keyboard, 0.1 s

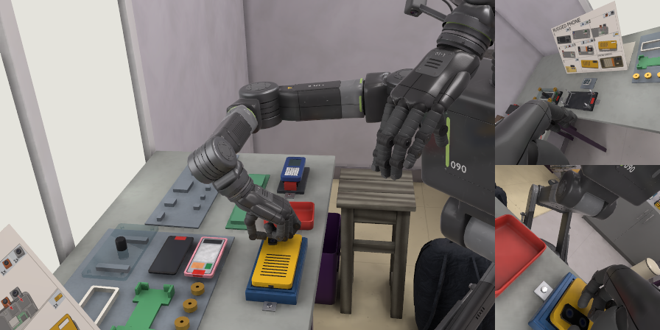R 9 625 897, 0 100 0, 100 0 -6, 12, tips 18 28 107, 18 66 108, 6 43 74, -10 40 66, -21 39 59. L 199 317 644, 0 100 0, 84 0 55, 96, tips 15 12 123, 21 -106 124, 4 -106 125, -13 -107 122, -28 -104 102. Base. Camera 660, -3 45 89, 100 7 0

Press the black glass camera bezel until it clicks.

R> f1
